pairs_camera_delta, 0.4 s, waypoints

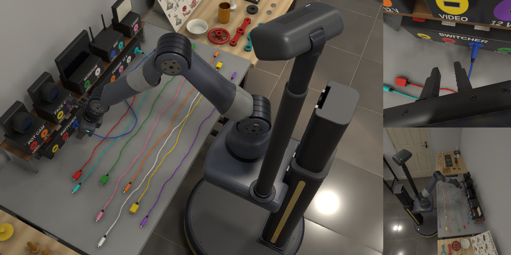R -408 17 1486, -50 49 72, 0 -83 56, 28. Base. Camera 1320, 0 -56 -83

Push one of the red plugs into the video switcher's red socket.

position x=+0 y=+41 z=-25 rotation rx=-0.3 ry=-14.2 rz=-21.3 | base forward=+0 left=+0 turn_left=+0.0
